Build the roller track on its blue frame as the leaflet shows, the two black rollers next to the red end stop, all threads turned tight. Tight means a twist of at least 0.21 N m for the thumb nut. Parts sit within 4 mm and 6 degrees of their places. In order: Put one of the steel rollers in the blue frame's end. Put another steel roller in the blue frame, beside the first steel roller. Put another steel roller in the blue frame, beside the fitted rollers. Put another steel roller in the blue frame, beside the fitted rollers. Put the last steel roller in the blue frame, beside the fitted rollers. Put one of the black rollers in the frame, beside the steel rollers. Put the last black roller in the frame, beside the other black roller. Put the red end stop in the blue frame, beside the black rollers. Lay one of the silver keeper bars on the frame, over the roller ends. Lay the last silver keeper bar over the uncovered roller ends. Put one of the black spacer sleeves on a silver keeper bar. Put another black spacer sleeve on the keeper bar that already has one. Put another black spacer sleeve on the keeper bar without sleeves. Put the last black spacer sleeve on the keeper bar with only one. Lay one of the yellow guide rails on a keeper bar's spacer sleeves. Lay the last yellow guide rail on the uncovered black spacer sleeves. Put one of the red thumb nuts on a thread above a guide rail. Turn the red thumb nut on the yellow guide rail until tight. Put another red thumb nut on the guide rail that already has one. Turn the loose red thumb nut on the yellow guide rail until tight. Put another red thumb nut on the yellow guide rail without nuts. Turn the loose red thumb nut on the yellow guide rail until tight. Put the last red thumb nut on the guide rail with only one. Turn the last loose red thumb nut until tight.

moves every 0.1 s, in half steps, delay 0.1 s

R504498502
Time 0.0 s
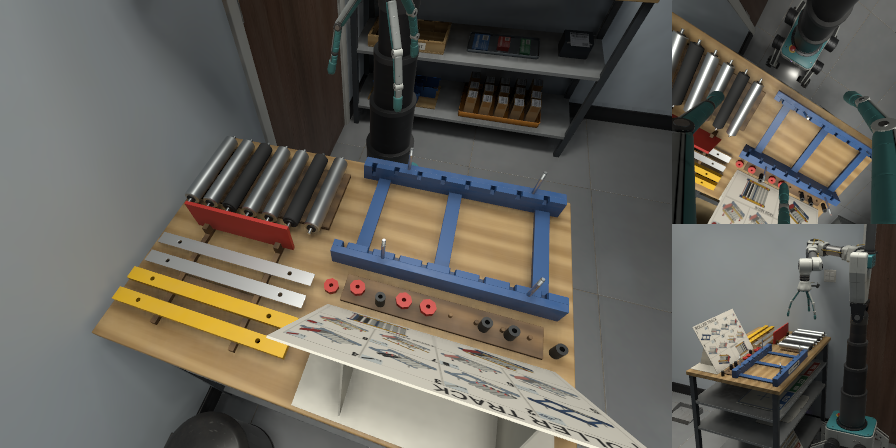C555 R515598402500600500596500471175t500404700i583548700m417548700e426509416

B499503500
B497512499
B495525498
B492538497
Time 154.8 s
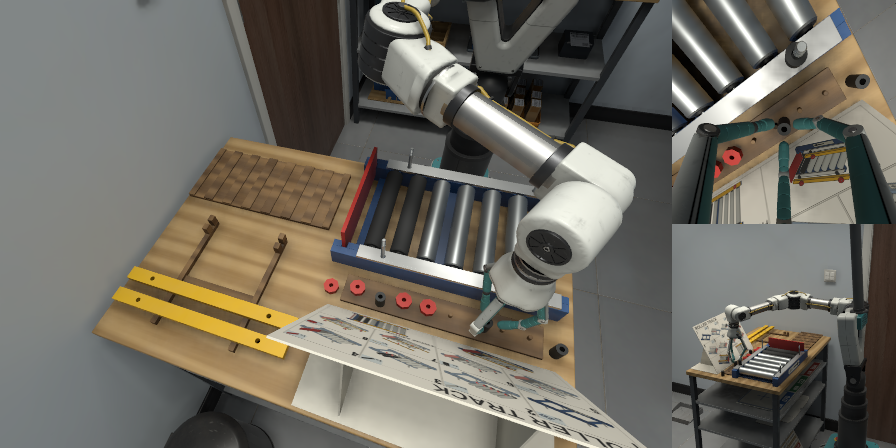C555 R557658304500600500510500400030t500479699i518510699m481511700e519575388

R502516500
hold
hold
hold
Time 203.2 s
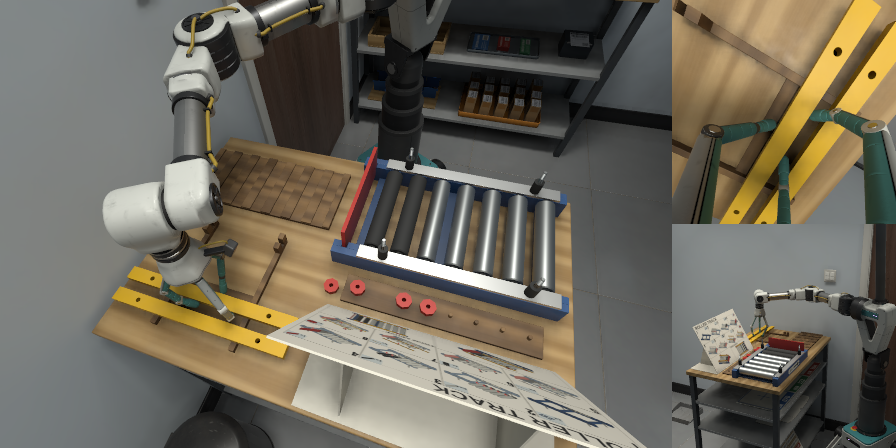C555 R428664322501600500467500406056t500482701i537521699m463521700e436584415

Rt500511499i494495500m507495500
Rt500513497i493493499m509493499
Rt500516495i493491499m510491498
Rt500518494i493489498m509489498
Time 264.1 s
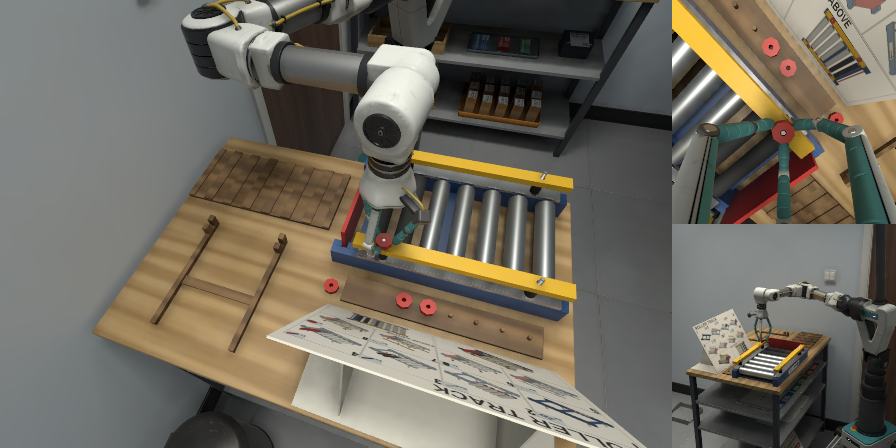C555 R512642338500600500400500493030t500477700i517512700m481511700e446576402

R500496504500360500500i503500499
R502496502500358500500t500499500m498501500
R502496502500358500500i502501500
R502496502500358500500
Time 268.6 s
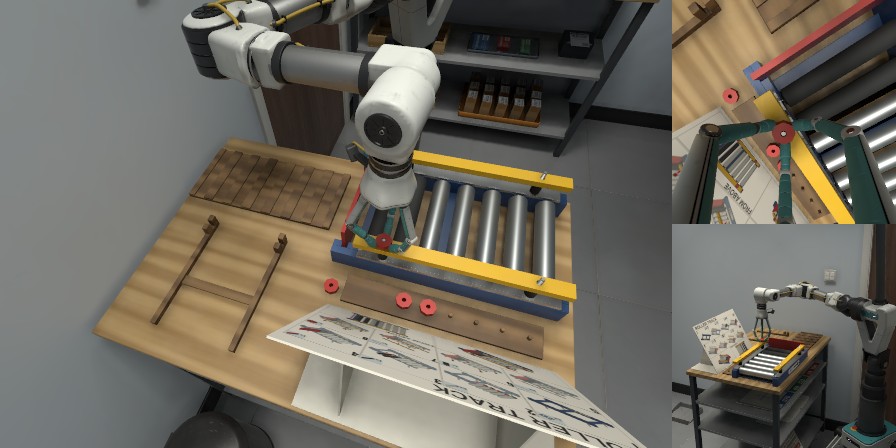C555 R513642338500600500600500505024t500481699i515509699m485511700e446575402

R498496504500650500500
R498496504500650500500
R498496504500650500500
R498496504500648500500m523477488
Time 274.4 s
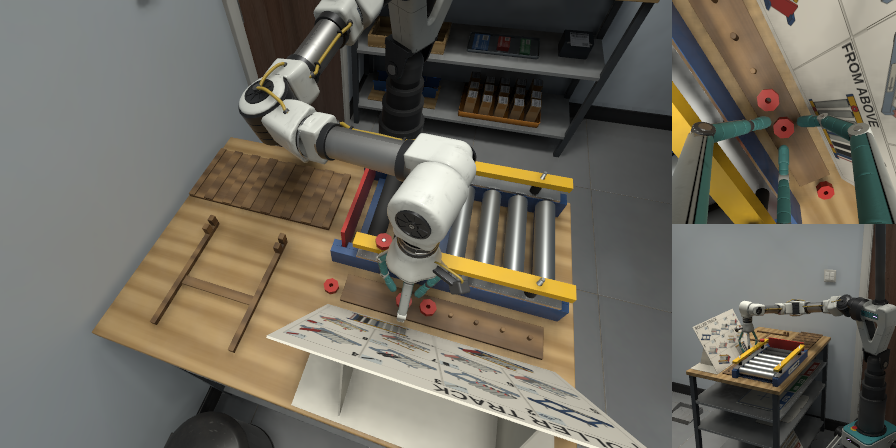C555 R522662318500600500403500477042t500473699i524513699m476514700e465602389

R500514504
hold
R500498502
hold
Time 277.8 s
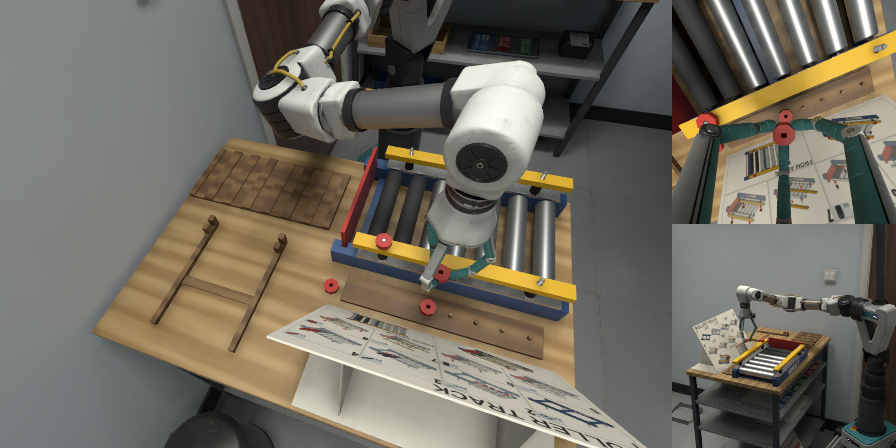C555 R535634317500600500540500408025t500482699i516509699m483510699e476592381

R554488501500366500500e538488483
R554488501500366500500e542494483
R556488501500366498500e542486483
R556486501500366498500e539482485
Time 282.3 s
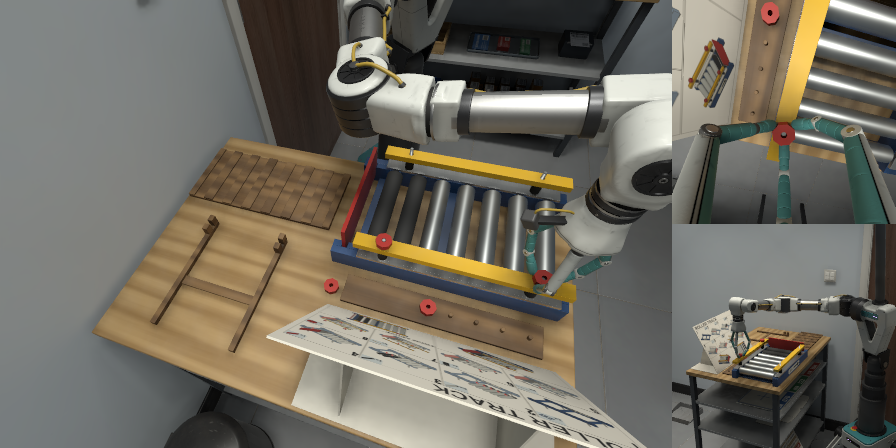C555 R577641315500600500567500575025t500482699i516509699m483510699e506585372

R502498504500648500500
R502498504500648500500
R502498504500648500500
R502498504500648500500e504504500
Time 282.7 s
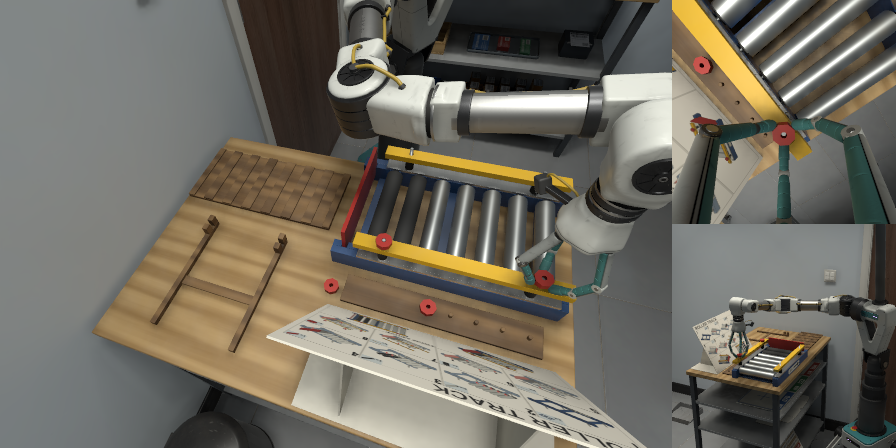C555 R578641316500600500600500496025t500482699i516509699m483510699e506586372

R502498504500648500500
R502498504500650500500
R502498502500650498500
R502498502500650498500e506506499
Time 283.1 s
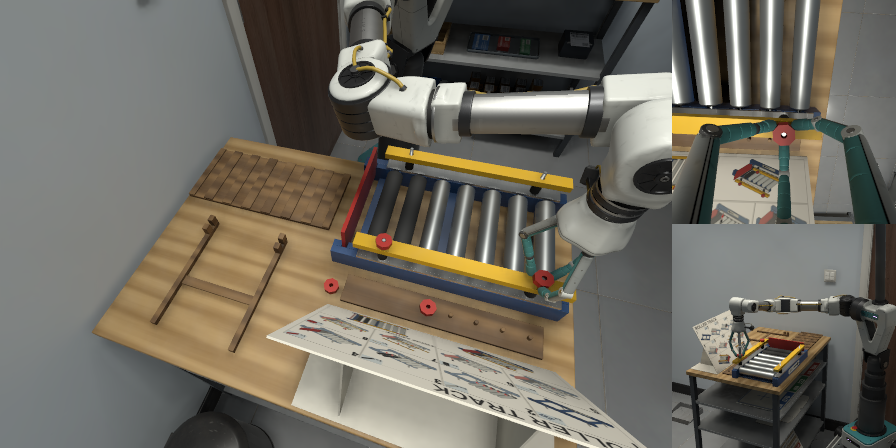C555 R578641316500600500560500420025t500482699i516509699m483510699e506587372

R500498502500648500500
R500498502500648500500
R500498502500648500500e506506499
R500498502500650500500
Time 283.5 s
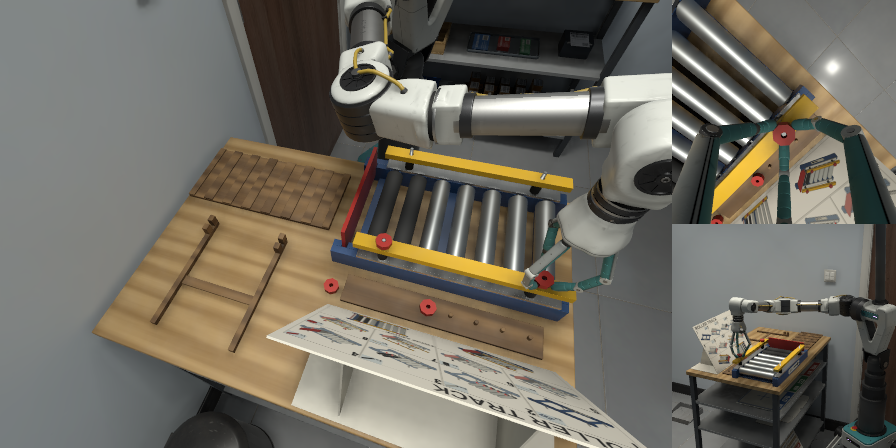C555 R578641315500600500477500403025t500482699i516509699m483510699e507588372

R500498502500650500500
R500498502500650500500e506506501
R500498502500648500500
R500498502500640500500i482494494m518488493
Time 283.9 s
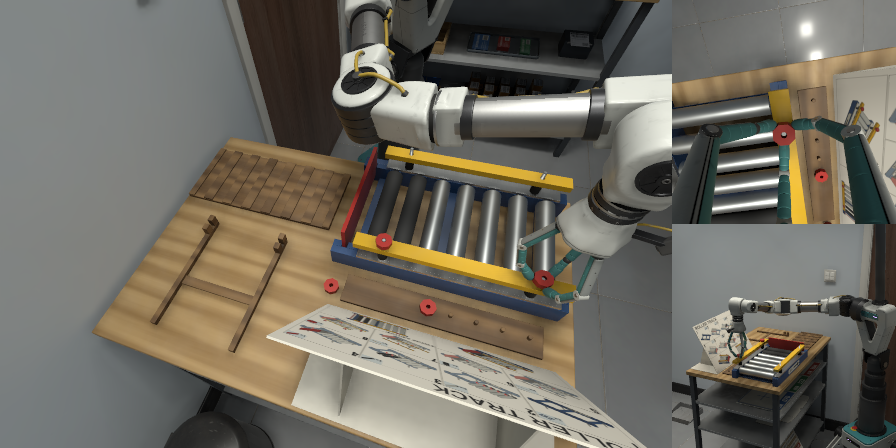C555 R578641315500600500410500457025t500482699i516509699m483510699e507589372

R500498504500600500500
hold
hold
hold
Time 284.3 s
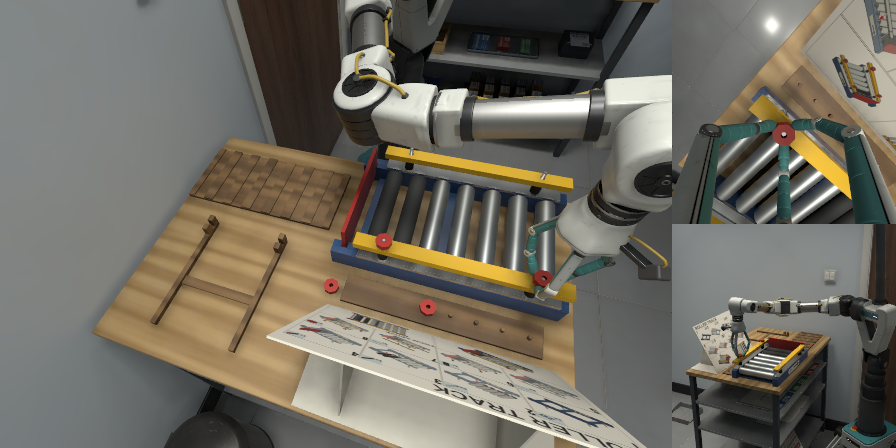C555 R578641315500600500400500510025t500482699i516509699m483510699e508590372

hold
Rt500508498i487495496m513491495
R500498504500498500500t500503500i495498499m505497499
R500498504500484500500t500499500i501500500m499500500
R500498504500466500500t500499500i501501500m499501500
R500498504498428500500t500498500i501501500m499501500e496494500
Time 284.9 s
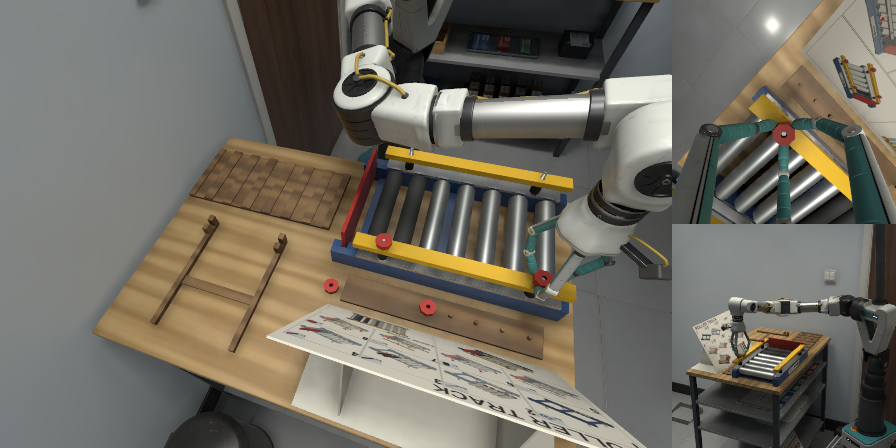C555 R578641315500600500400500505028t500480699i517510699m481510700e508590372

R500498504498392500500t500498500i502501500m498501500
R500496504498368500500t500497500i503501500m497502500
R500496502500360500500
R500496502500358500500t500498500i502501500e500494500
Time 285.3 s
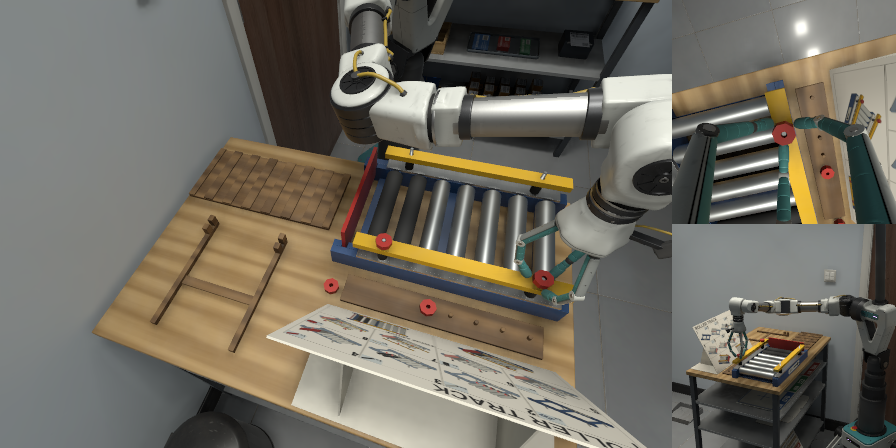C555 R578641315500600499416500446034t500477699i520511700m479512700e507589372

R500496502500358500500
R500496504500356500500t500499500i501501500
R500496504500356500500
R500496504500356500500e500494500
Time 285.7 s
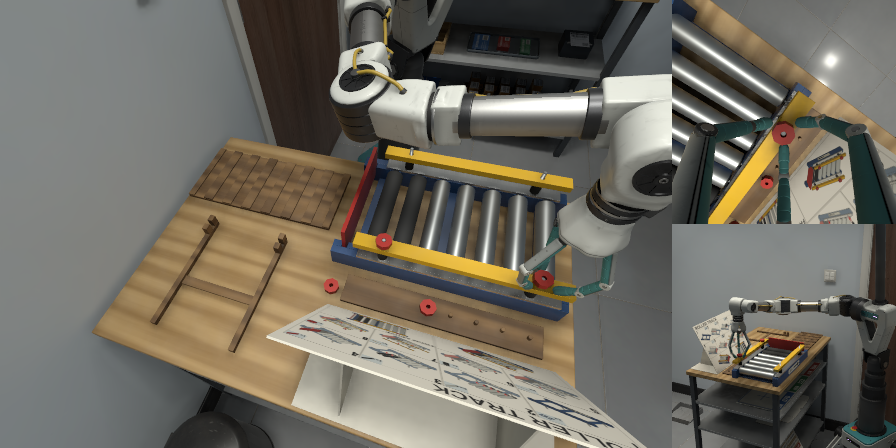C555 R578641315500600500485500401037t500475699i522512700m478513700e507588372

R500496504500358500500
R500496504500358500500
R500498504500358500500
R500498502500356500500e502492500
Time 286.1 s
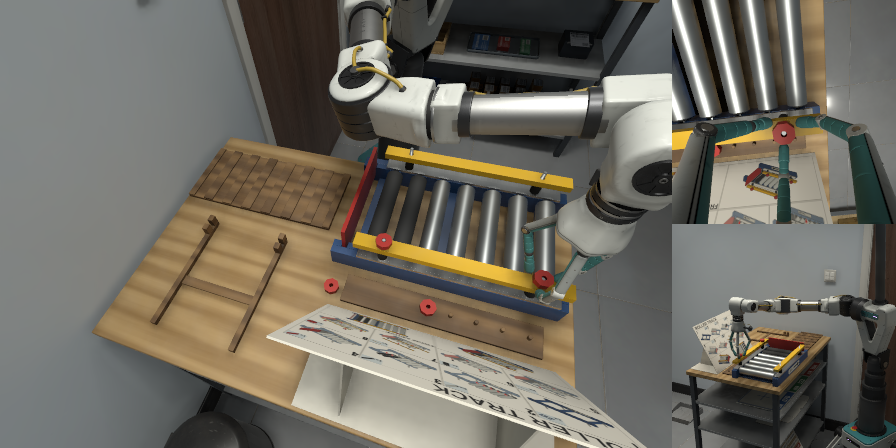C555 R578641315501600500564500423037t500475699i522513700m478513700e506587372

R500498502500356500500
R500496502500356500500
R500496504500358500500
R500498504500358500500
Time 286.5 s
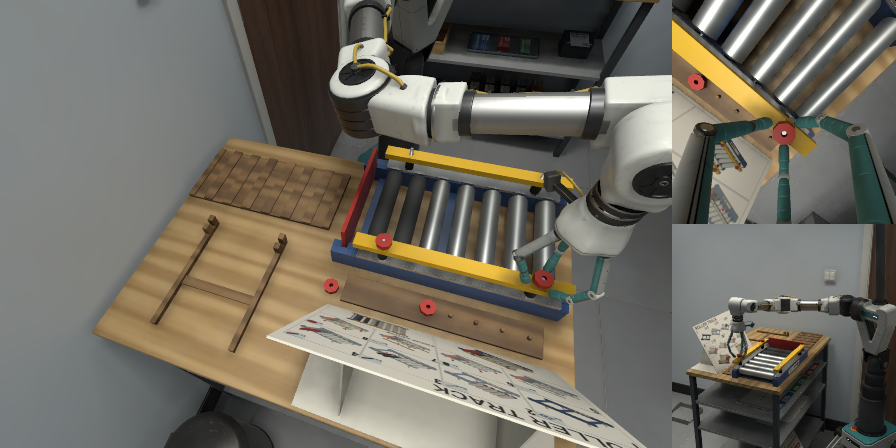C555 R578641315500600501600500498037t500475699i522513700m478513700e506586372

R500498504498358500500e500496500
R500496504498356500500
R502496504498356500500
R500496504500356500500
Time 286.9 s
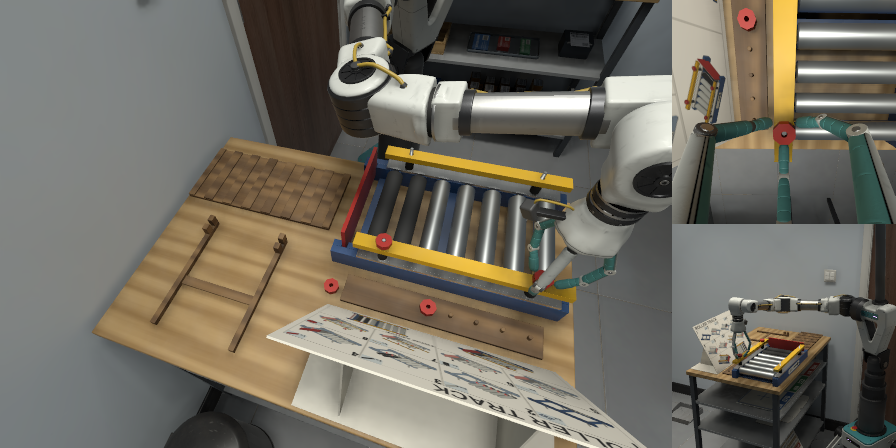C555 R578641315500600500567500574037t500475699i522513700m478513700e506585372

R500498504500358500500e502500500
R500498504500358500500
R500496504500358500500
R500496504500356500500e502496500
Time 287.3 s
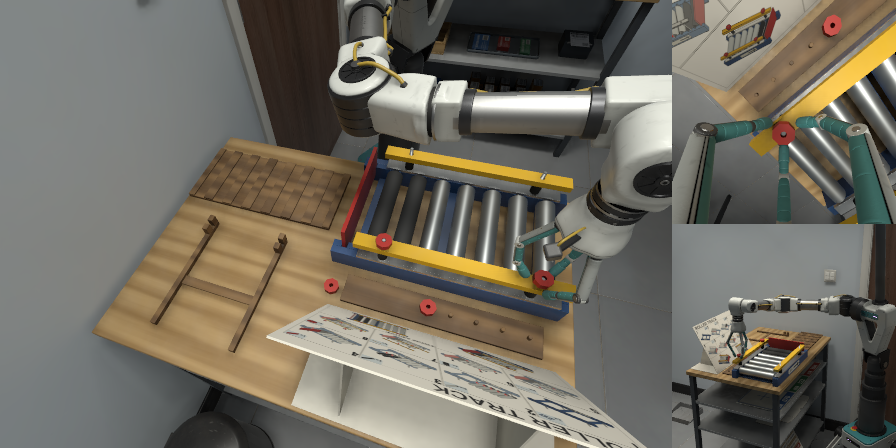C555 R578641315500600501489499599037t500475699i522513700m478513700e506585372

R500496504498364500500
R500496504498404500500
R500496504498450500500
R502498502500484500500
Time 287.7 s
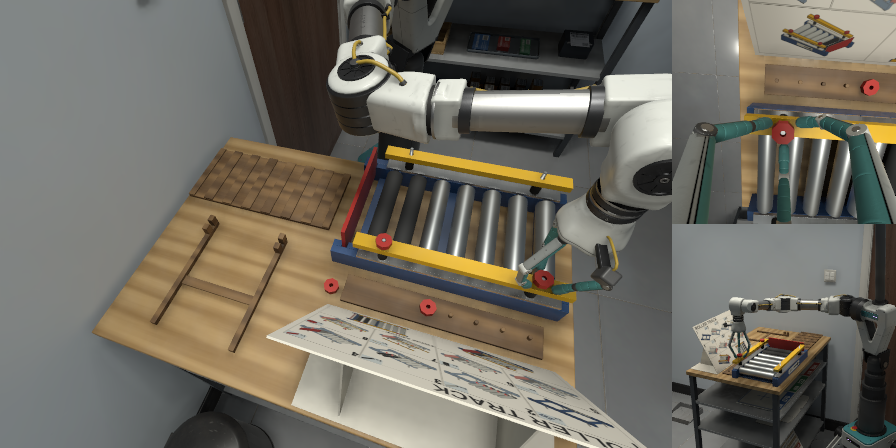C555 R577641316500600500427500568037t500475699i522513700m478513700e506584372

hold
hold
R500494504t500502500i497498500m503499500
R500494504500502500500t500505500i496497500m505497500
R500494504500508500500i496497500
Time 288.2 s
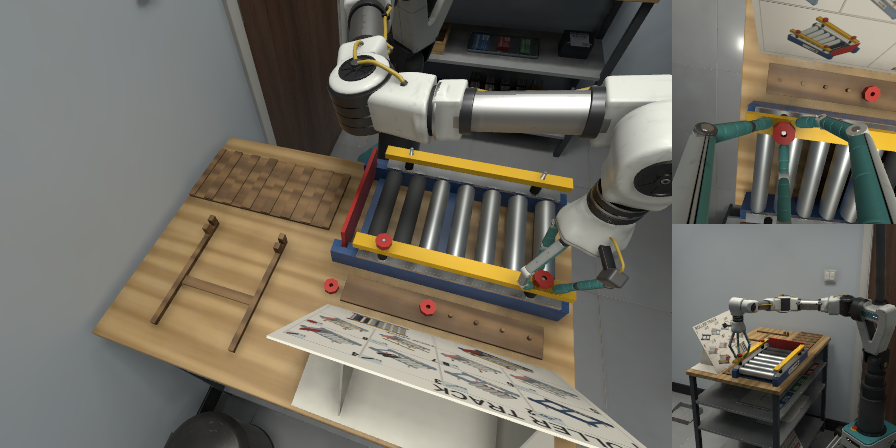C555 R578641315500600500424500566036t500476699i521512700m479512700e506584372

R500496504500522500500t500505500i495498500m504497500
R500496504500560500500t500499500i495498500m504497500
R500496504500600500500t500501500i498500500m501499500e502498500
R500498504500630500500t500507498i492497497m507496497
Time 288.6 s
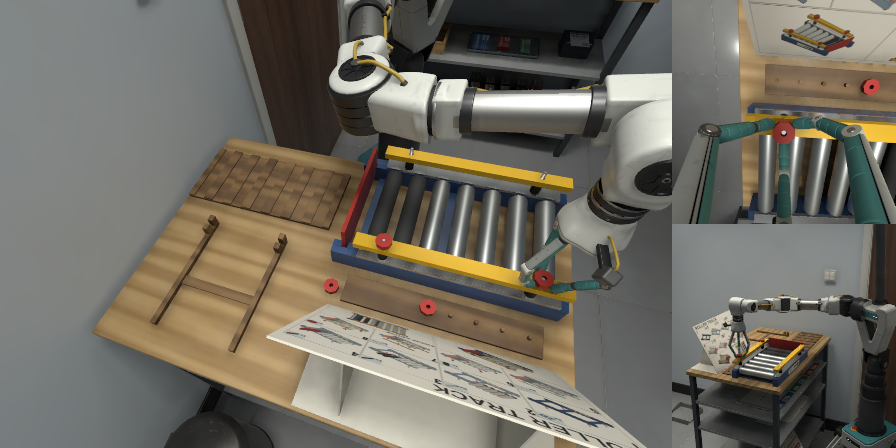C555 R578641315500600500434500575028t500478700i518509700m483510700e506585372

R500498502500640500500t500513496i485493494m514492494
R502498502500644500500t500513496i484491494m515489494
R500496502500644500500t500510497i487492495m512490495
R500496502500644502500i488493496m510490496e506504501
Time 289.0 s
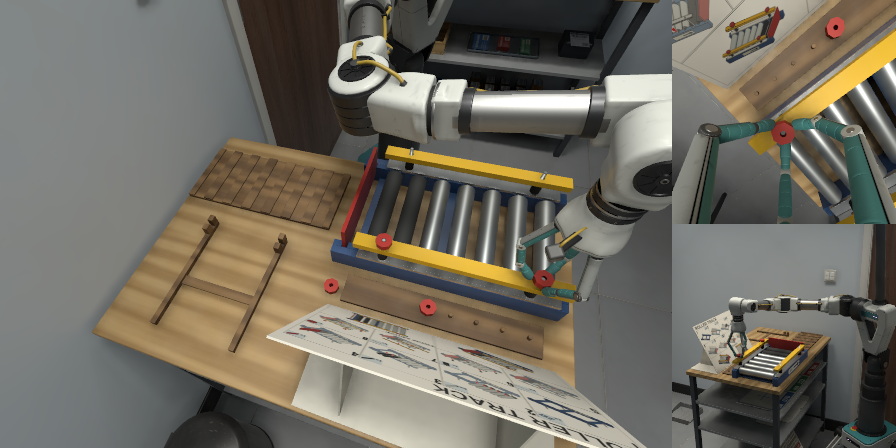C555 R578641316500600501507499600025t500480699i516509699m485511699e506585372

R500496502500644502500t500510497i486492495m512488495
R500496502500644500500t500512496i484491494m514487494
R498496504500644500500t500513496i483490493m515486493e502504500
R498496504500644500500
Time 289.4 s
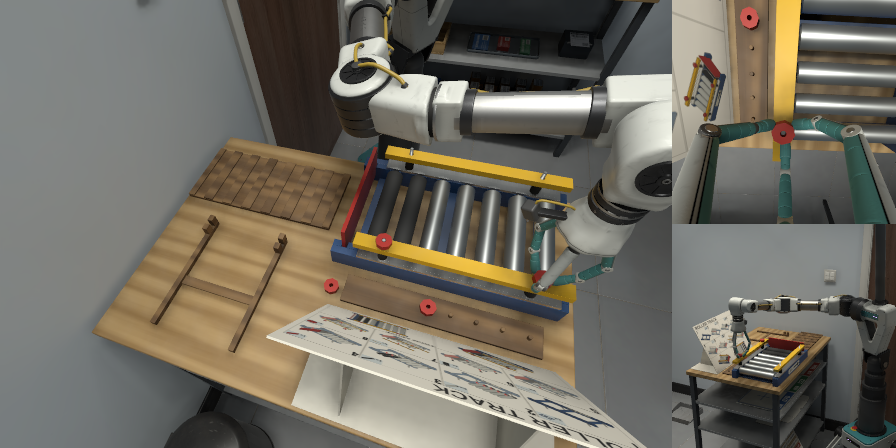C555 R578641315500600501580500560025t500480699i516509699m485511699e506586372

R498496504500644500500
R498496504500644500500e504504498
R498496504500644500500
R498496504500644500500
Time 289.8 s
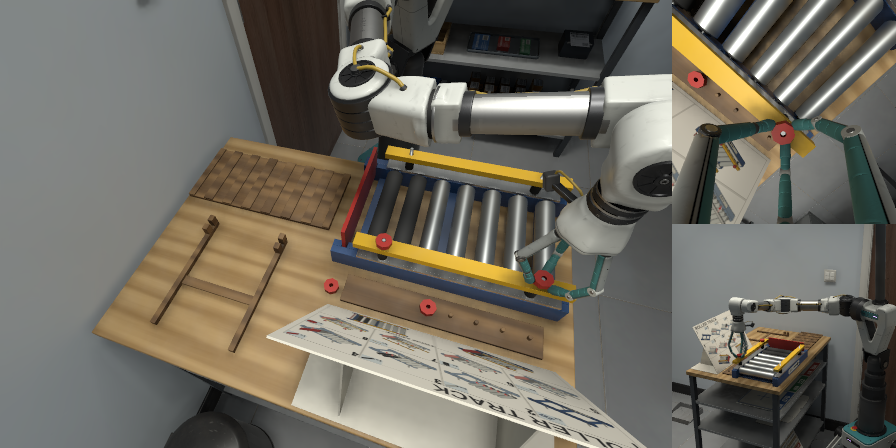C555 R578641315501600500598500480025t500481699i516509699m485511699e506586372

R498496504500644500500
R497496506500644500500e504502498
R497496506500644500500
R499496506500644500500
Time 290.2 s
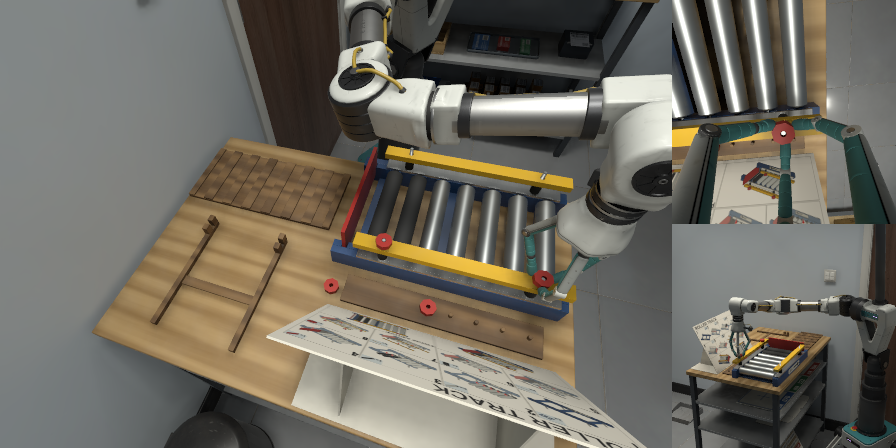C555 R578641315501600500549500413025t500481699i516509699m485511699e506587372

R499496506500644500500
R499496506500642500500e508506499
R499496506500642500500i483489493m514485493
R499496506500644500500
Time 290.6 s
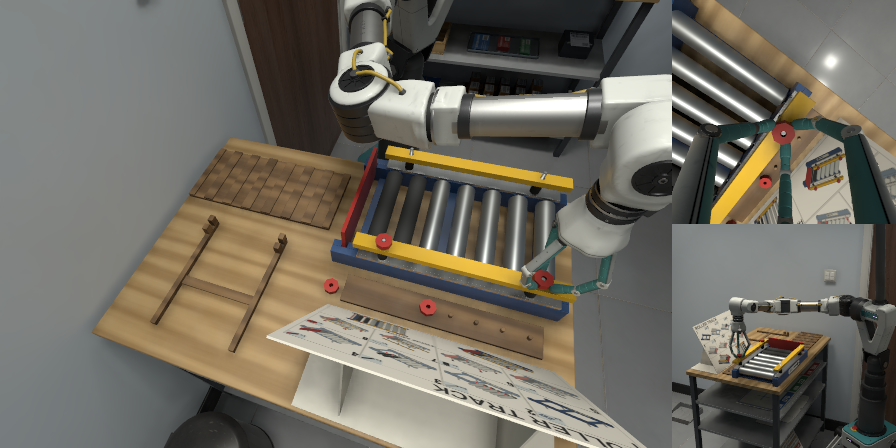C555 R578641315500600500466500406025t500481699i516509699m486511699e506588372

R501496506500644500500e506506501
R501496506500644500500
R501496506500636500500
R501496506500596500500
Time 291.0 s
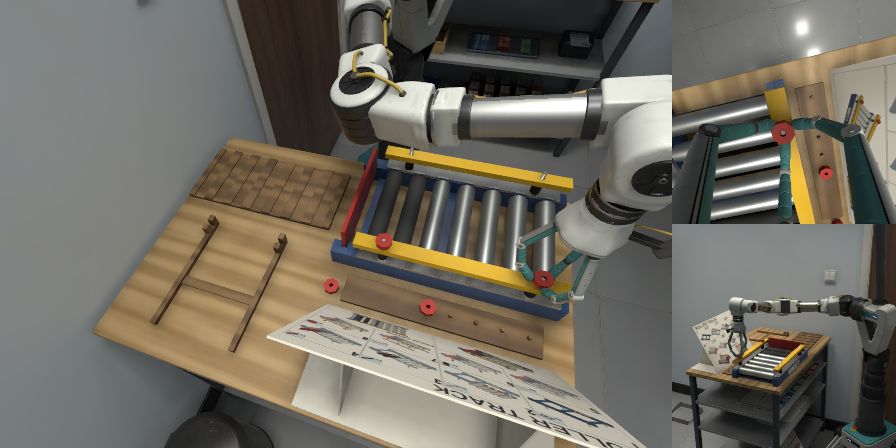C555 R577642315500600500407500463025t500480699i517508699m486510699e507589372

R502496504500550500500
hold
Rt500514496i483491494m513485494
Rt500510497i488494496m508488496
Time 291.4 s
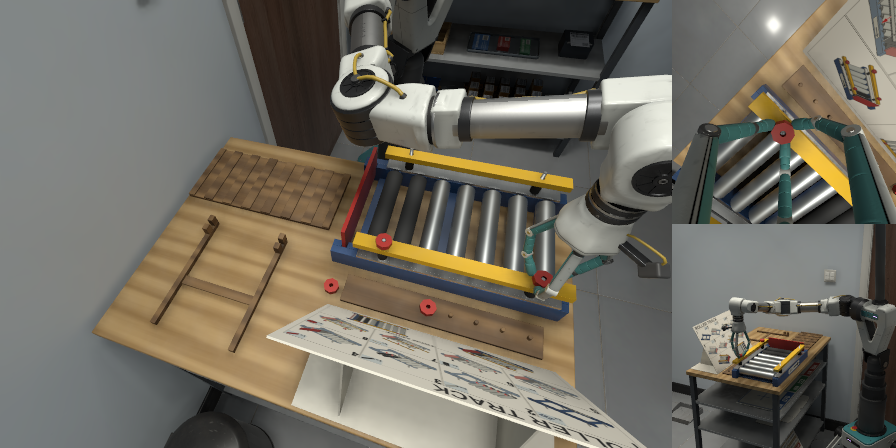C555 R577642315500600500400500505025t500480699i516508699m486510699e507590372

Rt500507498i491495497m506491497
Rt500502499i497498499m503497499
R502496504500496500500t500499500i501500500m500501500
R502496504500484500500t500499500i501500500
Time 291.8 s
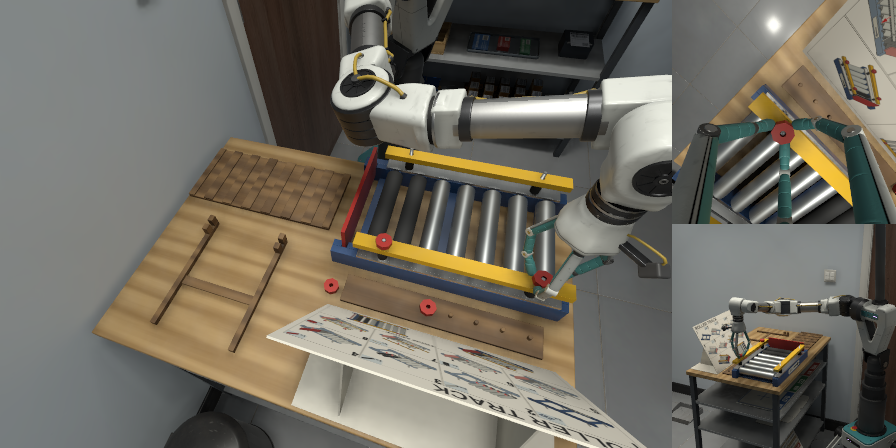C555 R577642315500600500400500505026t500479699i517509699m485510699e507590372

R502496504500466500500t500498500i501500500m499500500
R500496504500428500500t500498500i502500500m498500500e498494500
R500496504500392500500t500497500i503500500m497501500
R500498504500368500500t500499500
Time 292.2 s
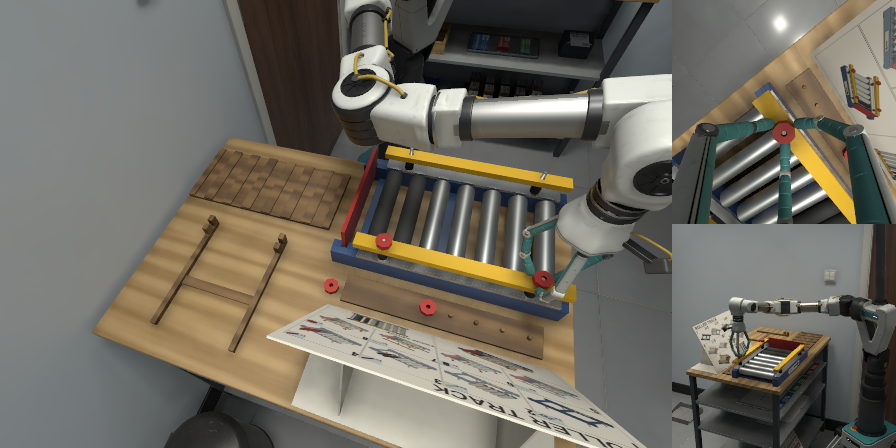C555 R578641315500600500401500486031t500477699i519511700m483511699e507590372

R500498502500360500500t500499500i502501500m497501500
R500498502500358500500i501502500e498494502
R500496502500358500500m498500500
R500496504500358500500
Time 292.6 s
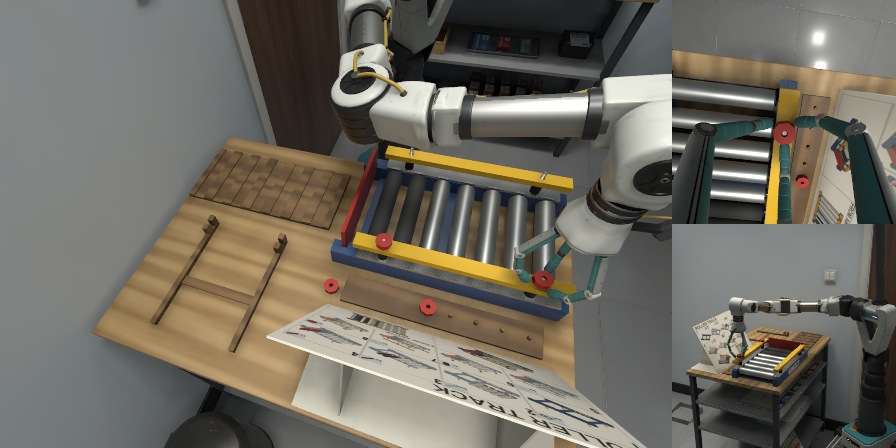C555 R578642315500600500441500419036t500475699i522512700m480513699e507589372

R500496504500356500500t500499500m499500500
R500498504500356500500e500494500
R500496502500356500500
R500496504500358500500
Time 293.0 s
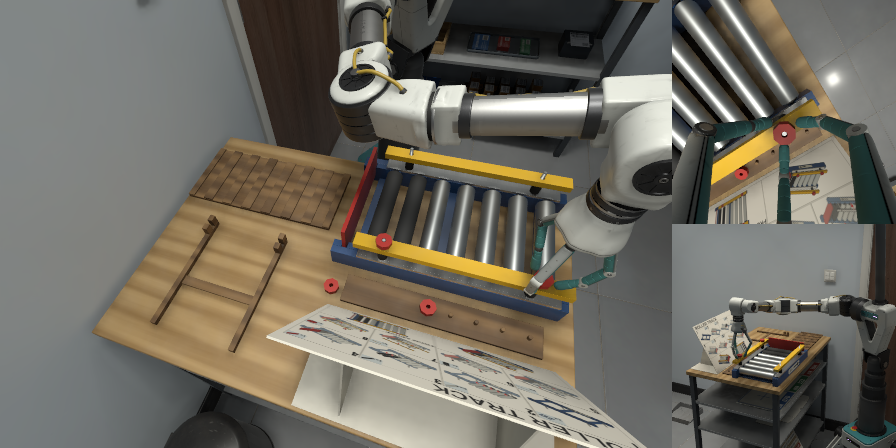C555 R578642315500600500522500402038t500475699i522513700m479513699e506588372

R500498504500358500500
R500498502500358500500e500496500
R500496502500356500500
R500496502500356500500
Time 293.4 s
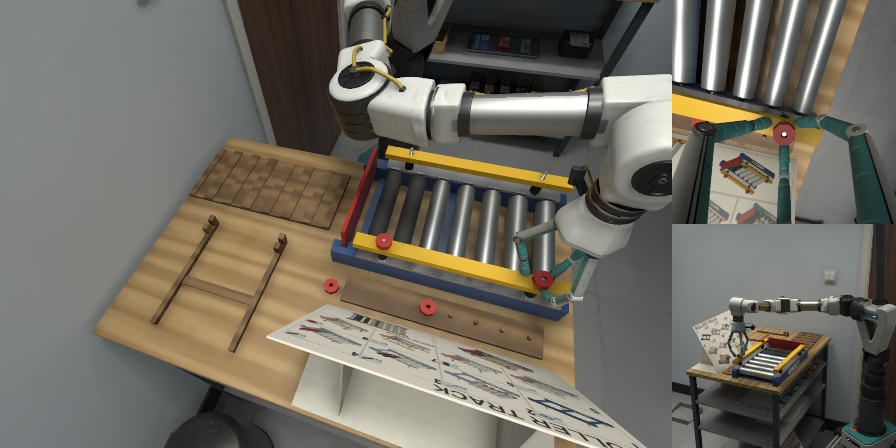C555 R578642316500600500588500452038t500474699i522513700m478513699e506587372

R500496504500356500500
R500496504500358500500e502496500
R500496504500358500500
R500496504500358500500
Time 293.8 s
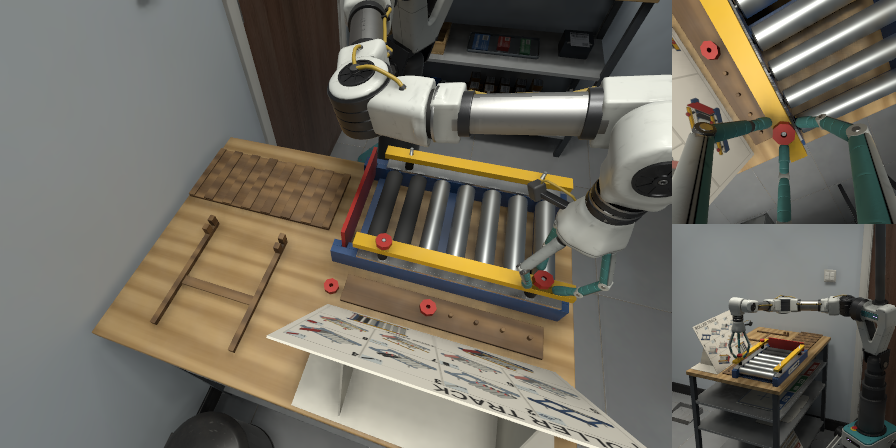C555 R578642315500600501594499534038t500474699i522513700m478513699e506586372

R502498504500356500500
R502498502500356500500e504496500
R500498502498356500500
R500496502498358500500
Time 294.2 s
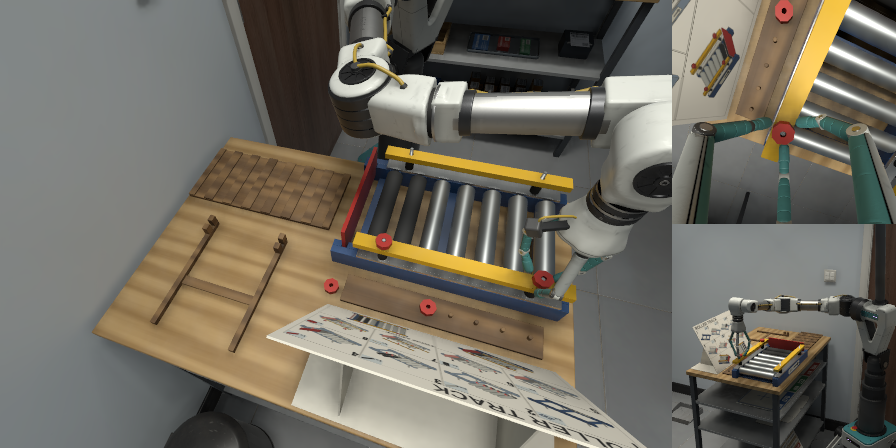C555 R578642316500600501536499593038t500474699i522513700m478513699e506585372

R500496504498358500500
R500496504500358500500e502496500
R502496504500364500500
R500496504500404500500
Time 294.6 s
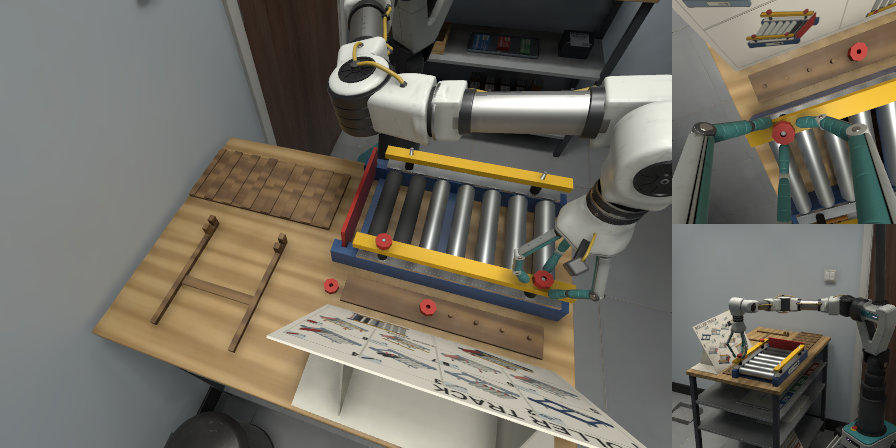C555 R578642316500600500454500589038t500474699i522513700m478513699e506585372

R500496504500448500500
hold
hold
hold
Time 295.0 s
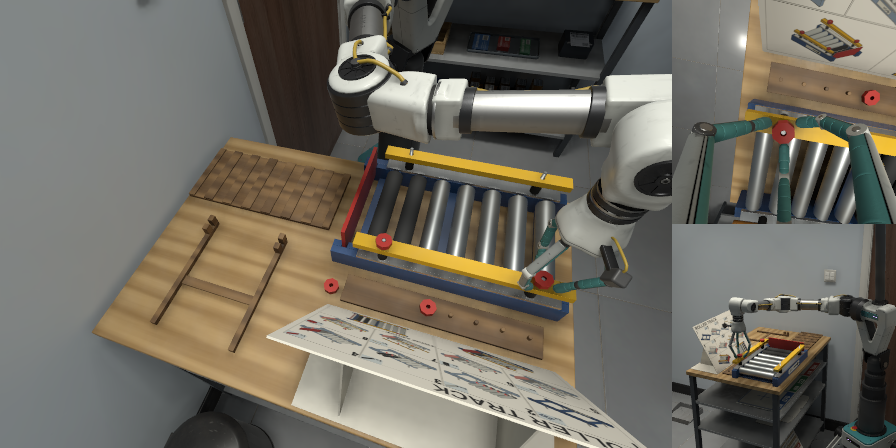C555 R577641316499600500421499561038t500474699i522513700m478513699e506584372

Rt500502500i497499500m502499500
R500498502498504500500t500504500i495497500m504497500
R500498502498510500500
R500498502500522500500t500504500i496497500m504497500
R502496504500562500500t500504500i499500500m504498500
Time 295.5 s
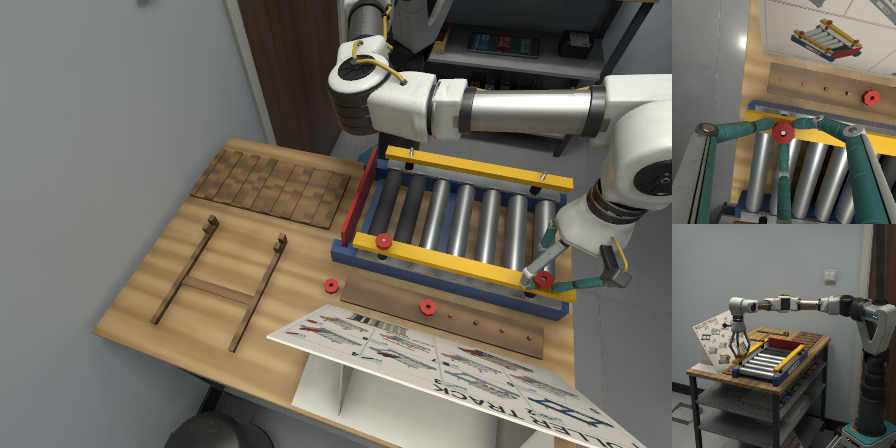C555 R577641315500600500422500563030t500478699i518511700m482510699e506584372

R502498504500602500500t500499500i498499499m501499499
R500498504500634500500t500504498i491496497m507495497e506502499
R500496502500644500500t500509497i486492495m511491495
R500496502500648500500t500511497i486493495m513490495
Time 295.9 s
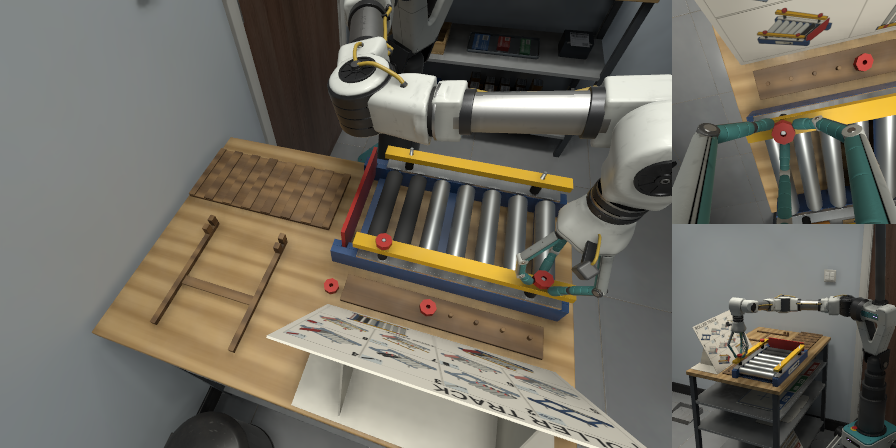C555 R578642316500600500461500592028t500478699i517509699m483511699e506585372

R500496502500648500500t500509498i489494496m511491496e504504500
R500496504500648500500i488493496m512491496
R498496504500648500500t500510497i486492495m514489495
R498496504500648500500t500509498i488493496m512490496e504506498
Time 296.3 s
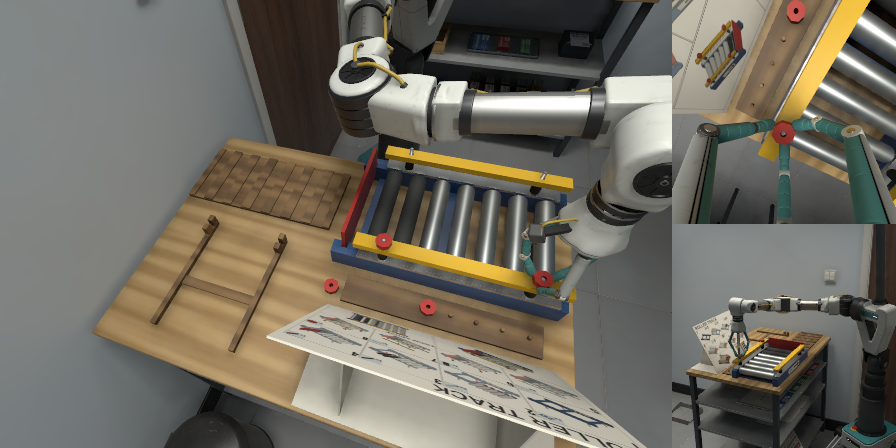C555 R578642315500600501546499589026t500480699i516509699m483510699e506585372

R498496504500650500500t500508498i489494496m511491496
R498496504500650500500t500509497i487493496m513490495
R498496504500648500500t500511497i486491495m515489494e504502498
R500496504500648500500t500512496i484490494m517488493
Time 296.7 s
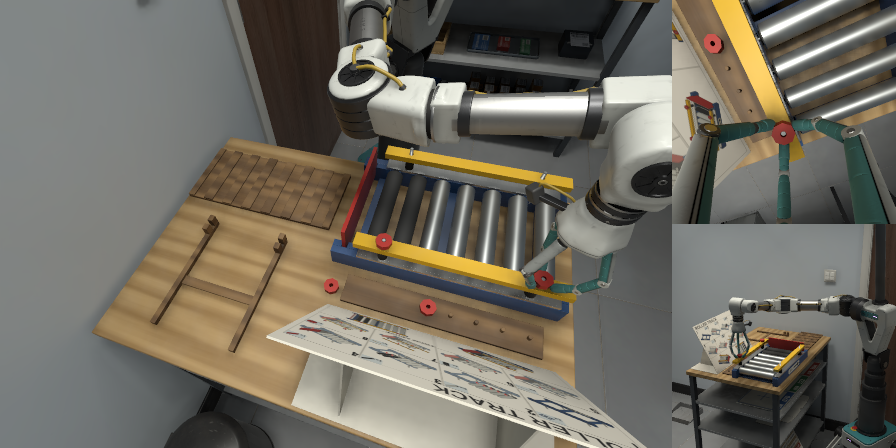C555 R578642315501600500598499520026t500480699i516510699m483510699e506586372

R500496504500648500500
R500496504500648500500
R499496506502648500500t500511497e506504499
R499496506502648500500
